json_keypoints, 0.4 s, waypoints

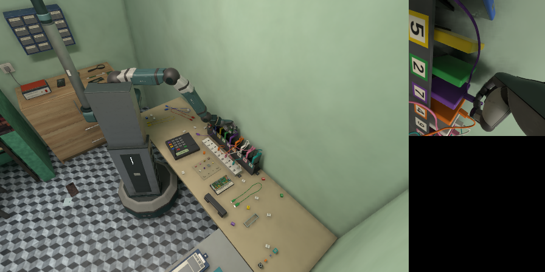R -108 -736 192, -70 -58 -41, 64 -77 -2, 0, tips 17 42 105, 20 50 107, 7 45 63. Base. Camera -1115 -422 1249, 68 -7 -73, -8 -100 1
{"arm": {"points": [-24.0, -666.7, 241.5, -114.6, -728.5, 192.0, -101.8, -743.8, 191.7], "thumb": [17.1, 42.2, 104.6], "index": [19.5, 49.7, 106.8], "middle": [6.8, 45.0, 62.8]}, "base": [0.0, 0.0, 0.000]}

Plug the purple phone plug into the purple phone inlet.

{"arm": {"points": [-31.4, -671.1, 237.8, -118.6, -722.2, 172.3, -106.5, -738.2, 171.7], "thumb": [21.3, 62.7, 89.6], "index": [24.7, 29.1, 89.3], "middle": [6.8, 45.0, 62.7]}, "base": [0.1, 0.0, 0.000]}
